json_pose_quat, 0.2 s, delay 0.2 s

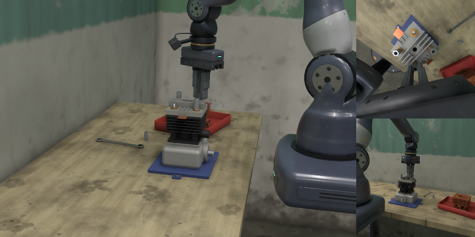R 381 -138 951, 0 0 -100, 85 -53 0, 14. Base. Camera 203 1101 1238, 18 -94 -27, -98 -20 3
{"arm": {"position": [0.381, -0.138, 0.951], "rotation": [0.002, 0.874, 0.485, 0.000], "gripper": 0.014}, "base": [0.000, 0.000, 0.000]}

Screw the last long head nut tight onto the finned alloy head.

{"arm": {"position": [0.381, -0.138, 0.955], "rotation": [0.002, 0.877, 0.481, 0.000], "gripper": 0.026}}
